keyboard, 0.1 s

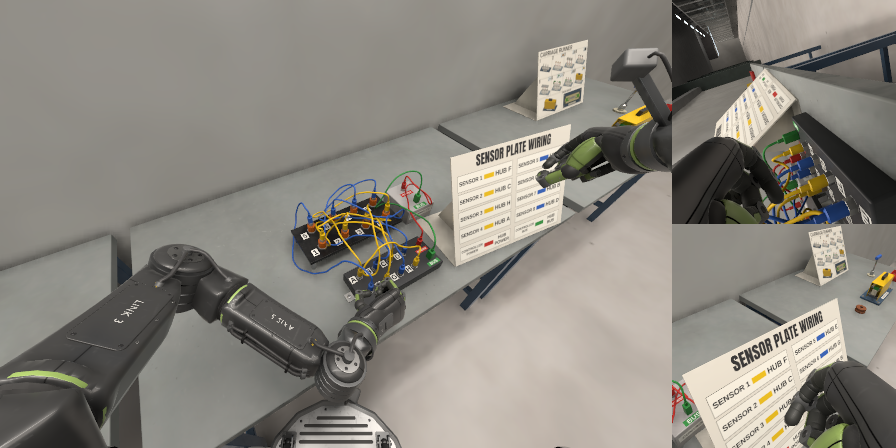R 356 277 364, -36 88 29, 64 1 77, 13, tips 18 27 106, 18 67 108, 6 43 75, -10 40 66, -21 39 59. L 86 520 275, -12 41 90, -99 -1 -13, 11, tips 18 -28 106, 17 -66 108, 7 -43 74, -10 -40 66, -21 -39 59. Base. Head 0 48. Camera 617, 0 74 67, 100 0 0

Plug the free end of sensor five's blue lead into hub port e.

L> r19 s2
